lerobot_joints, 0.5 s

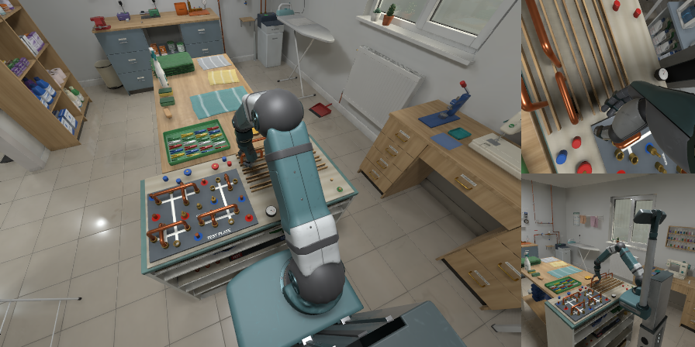R joints 0 41 92 47 150, 632 0 115, 52 30 -80, -70 -40 -60, 29, tips 15 25 125, 24 69 125, 7 69 125. Torso joints 727. Base. Head -21 51. Camera 11 146 792, 58 -22 -78, -35 -94 0
{"j1.pos": 0.4, "j2.pos": 40.8, "j3.pos": 92.0, "j4.pos": 47.5, "j5.pos": 149.9, "grip.pos": 30, "thumb_x.pos": 15.2, "thumb_y.pos": 24.7, "thumb_z.pos": 124.7, "index_x.pos": 24.0, "index_y.pos": 68.9, "index_z.pos": 125.4, "middle_x.pos": 6.8, "middle_y.pos": 68.7, "middle_z.pos": 125.3, "t1.pos": 726.6, "forward.pos": 0.0, "left.pos": 0.0, "turn_left.pos": 0.0, "pan.pos": -20.6, "tilt.pos": 51.4}

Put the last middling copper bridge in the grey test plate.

{"j1.pos": 5.4, "j2.pos": 47.6, "j3.pos": 81.0, "j4.pos": 51.5, "j5.pos": 170.1, "grip.pos": 30, "thumb_x.pos": 15.4, "thumb_y.pos": 24.6, "thumb_z.pos": 124.7, "index_x.pos": 23.9, "index_y.pos": 69.0, "index_z.pos": 125.4, "middle_x.pos": 6.8, "middle_y.pos": 68.7, "middle_z.pos": 125.2, "t1.pos": 726.6, "forward.pos": 0.0, "left.pos": 0.0, "turn_left.pos": 0.0, "pan.pos": -20.6, "tilt.pos": 51.3}
